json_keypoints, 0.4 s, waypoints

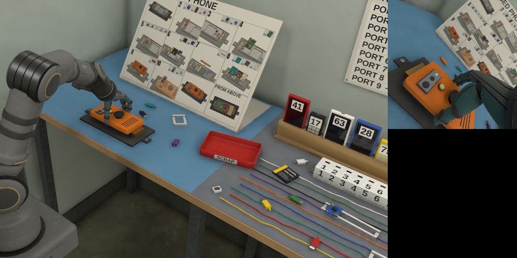R 523 102 40, 0 0 -100, 100 1 0, 74, tips 13 -3 105, 18 83 105, 3 84 105. Base. Camera -313 -739 804, 69 45 -56, 58 -81 7
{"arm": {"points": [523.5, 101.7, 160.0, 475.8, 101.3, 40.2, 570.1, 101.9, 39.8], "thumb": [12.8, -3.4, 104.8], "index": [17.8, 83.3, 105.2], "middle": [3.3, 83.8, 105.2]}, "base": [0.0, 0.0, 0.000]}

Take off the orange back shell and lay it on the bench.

{"arm": {"points": [522.7, 99.0, 182.4, 482.9, 98.6, 62.4, 562.3, 99.1, 62.3], "thumb": [13.8, 26.2, 104.9], "index": [16.8, 63.9, 107.1], "middle": [3.5, 74.0, 105.2]}}
